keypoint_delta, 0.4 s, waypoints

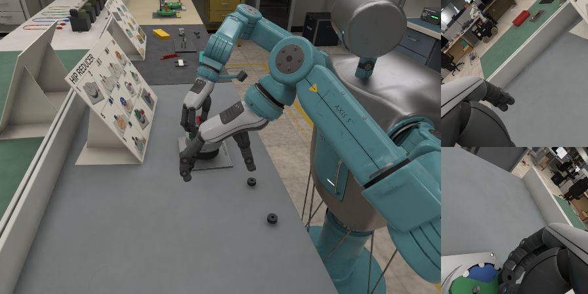R -52 460 730, 0 100 1, -64 0 -77, 15, tips 15 32 124, 23 63 125, 6 61 125. L 10 348 417, -1 100 0, 99 1 17, 96, tips 15 12 123, 21 -106 124, 4 -106 125. Base. Camera 1409, 2 58 81, 100 -3 0

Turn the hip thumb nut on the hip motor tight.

R499500500499500471503500524t502514496i499495499m500495498 L500500500 B500500500
